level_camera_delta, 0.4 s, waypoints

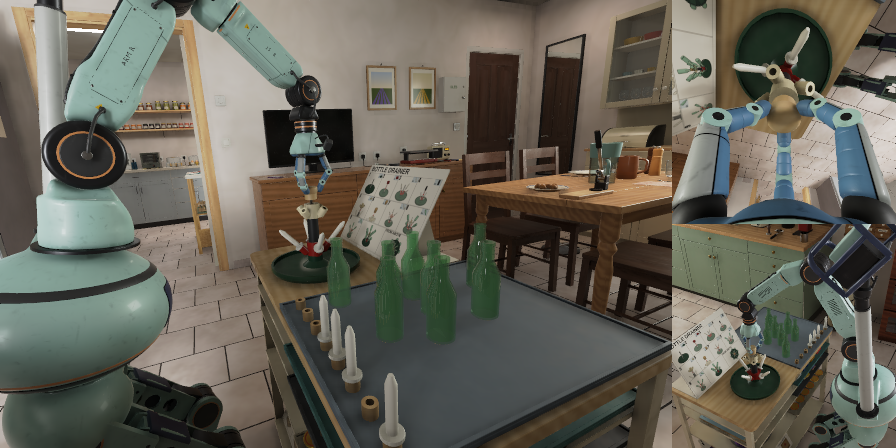R -80 110 904, -1 100 0, -98 -1 -20, 33, tips 0 -25 146, 21 12 146, -21 12 146. Base. Camera 344, -1 23 97, 100 6 0

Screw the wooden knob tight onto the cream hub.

R500502500500500500485t500510496i487493495m512493494 B500500500
